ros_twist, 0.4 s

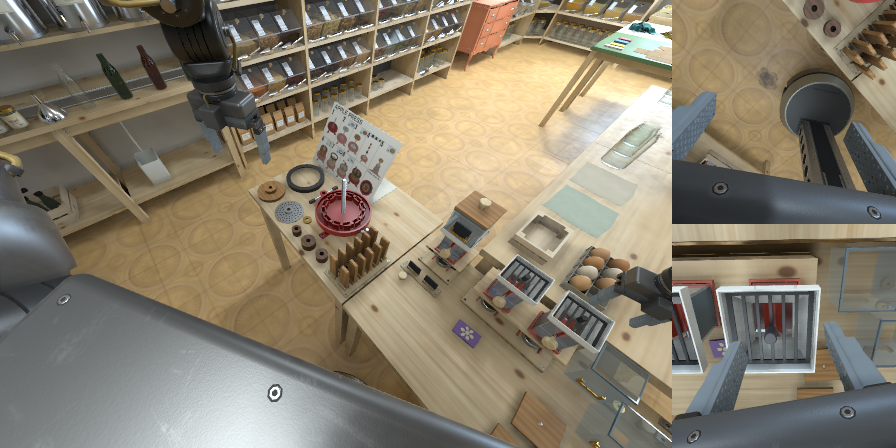R 495 -509 276, 0 0 -100, -34 -94 0, 66. L 471 361 509, 0 0 -100, 0 -100 0, 110. Base. Camera 120 24 834, 57 20 -80, 33 -94 0

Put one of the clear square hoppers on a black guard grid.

right_twist: {linear: {x: -0.089, y: -0.190, z: -0.079}, angular: {x: 0.01, y: 0.01, z: -0.30}}
right_gripper: {position: 0.066}
left_twist: {linear: {x: 0.000, y: 0.000, z: 0.000}, angular: {x: 0.00, y: 0.00, z: 0.00}}
left_gripper: {position: 0.110}
cmd_vel: {linear: {x: 0.000, y: 0.000}, angular: {z: 0.000}}
